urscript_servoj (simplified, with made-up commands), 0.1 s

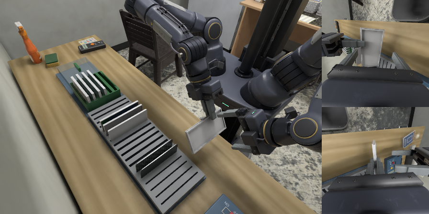R joints 12 59 67 110 -63 48 83, 374 111 967, 1 55 -83, 0 83 55, 7. L joints -8 20 -32 112 36 67 -44, 387 191 976, 0 -70 -71, 1 71 -70, 103. Torso joints 507. Base. Camera 777 316 1449, -45 -52 -73, -77 64 2
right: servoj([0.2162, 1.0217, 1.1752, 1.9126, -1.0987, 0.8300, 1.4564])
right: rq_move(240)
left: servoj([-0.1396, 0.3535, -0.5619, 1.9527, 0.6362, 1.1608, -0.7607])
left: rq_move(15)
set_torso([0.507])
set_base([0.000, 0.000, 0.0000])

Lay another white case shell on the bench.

right: servoj([0.2827, 1.0452, 1.1739, 2.0096, -1.1796, 0.6210, 1.5074])
right: rq_move(255)
left: servoj([-0.1422, 0.3739, -0.5476, 1.9746, 0.6598, 1.1241, -0.7768])
left: rq_move(14)
